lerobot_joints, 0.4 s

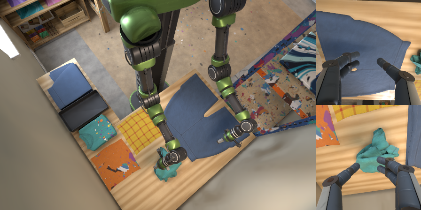R joints 8 8 86 -40 -90 -96, 511 -351 156, 0 0 -100, 6 100 0, 39, tips 0 -29 146, 12 27 146, -12 27 146. L joints -10 24 69 39 -86 100, 602 57 186, -1 0 -100, 0 -100 0, 39, tips 0 29 145, 12 -28 147, -12 -28 147. Torso joints 815. Base. Camera 453 -452 1399, -21 22 -95, 56 82 7
{"right_j1.pos": 7.6, "right_j2.pos": 8.4, "right_j3.pos": 85.5, "right_j4.pos": -40.1, "right_j5.pos": -90.2, "right_j6.pos": -95.8, "right_grip.pos": 31, "right_thumb_x.pos": 0.0, "right_thumb_y.pos": -28.6, "right_thumb_z.pos": 145.7, "right_index_x.pos": 11.5, "right_index_y.pos": 27.5, "right_index_z.pos": 146.4, "right_middle_x.pos": -11.5, "right_middle_y.pos": 27.5, "right_middle_z.pos": 146.4, "left_j1.pos": -10.1, "left_j2.pos": 23.8, "left_j3.pos": 69.1, "left_j4.pos": 39.4, "left_j5.pos": -86.1, "left_j6.pos": 99.6, "left_grip.pos": 31, "left_thumb_x.pos": 0.0, "left_thumb_y.pos": 28.6, "left_thumb_z.pos": 145.1, "left_index_x.pos": 11.5, "left_index_y.pos": -28.0, "left_index_z.pos": 146.6, "left_middle_x.pos": -11.5, "left_middle_y.pos": -28.0, "left_middle_z.pos": 146.6, "t1.pos": 814.6, "forward.pos": 0.0, "left.pos": 0.0, "turn_left.pos": 0.0}

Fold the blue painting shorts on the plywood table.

{"right_j1.pos": 2.0, "right_j2.pos": 7.4, "right_j3.pos": 88.2, "right_j4.pos": -38.1, "right_j5.pos": -82.4, "right_j6.pos": -108.1, "right_grip.pos": 31, "right_thumb_x.pos": 0.0, "right_thumb_y.pos": -28.9, "right_thumb_z.pos": 145.7, "right_index_x.pos": 11.5, "right_index_y.pos": 27.9, "right_index_z.pos": 146.5, "right_middle_x.pos": -11.5, "right_middle_y.pos": 27.9, "right_middle_z.pos": 146.5, "left_j1.pos": -6.5, "left_j2.pos": 21.7, "left_j3.pos": 72.7, "left_j4.pos": 36.7, "left_j5.pos": -77.6, "left_j6.pos": 112.5, "left_grip.pos": 31, "left_thumb_x.pos": 0.0, "left_thumb_y.pos": 28.9, "left_thumb_z.pos": 145.2, "left_index_x.pos": 11.5, "left_index_y.pos": -28.3, "left_index_z.pos": 146.7, "left_middle_x.pos": -11.5, "left_middle_y.pos": -28.3, "left_middle_z.pos": 146.7, "t1.pos": 814.6, "forward.pos": -0.1, "left.pos": 0.0, "turn_left.pos": 0.0}
